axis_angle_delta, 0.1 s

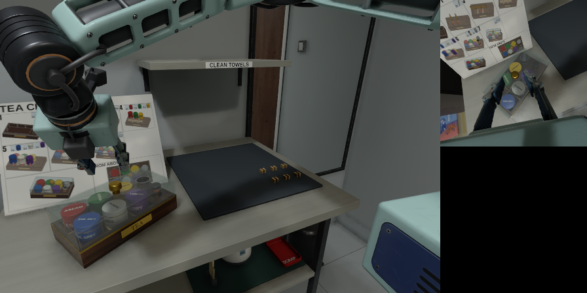R 446 463 181, 65 -1 -76, -2 -100 -1, 51. Camera -45 353 393, 90 -24 -36, -26 -97 0

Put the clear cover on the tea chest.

position: -2.0 0.0 2.9; rotation: -0.77 0.09 -0.63 0.4; gripper: 6.9
